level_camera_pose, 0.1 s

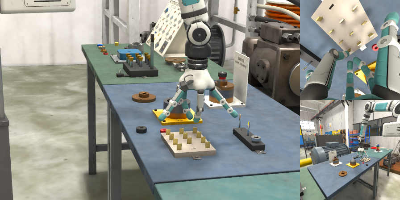R 144 475 1420, 0 100 1, -17 -1 99, 17, tips 0 -17 147, 109 -35 133, 10 13 147, -10 14 147, -112 -36 130. Base. Camera 542, 1 29 96, 100 -2 0
R536619605500600501483499599017t500500500i500500500m500500500r500500500l500500500 B500500500

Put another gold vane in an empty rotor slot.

R536625604500600500478500597018i504499496m500501500r499501500l498499498
